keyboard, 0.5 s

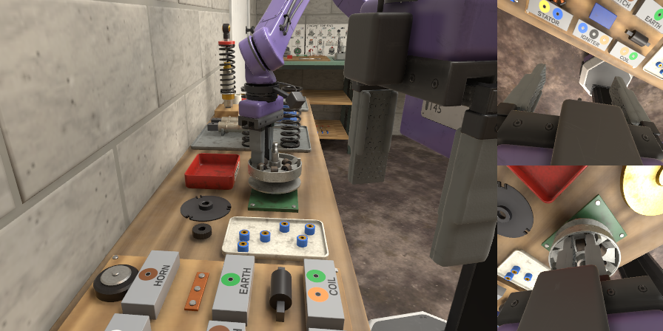R 25 269 700, 0 100 0, 59 0 81, 18. L 104 111 210, 0 100 0, -18 0 98, 94. Base. Camera 352, 0 38 92, 100 1 0

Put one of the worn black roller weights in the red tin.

R> r1 x9
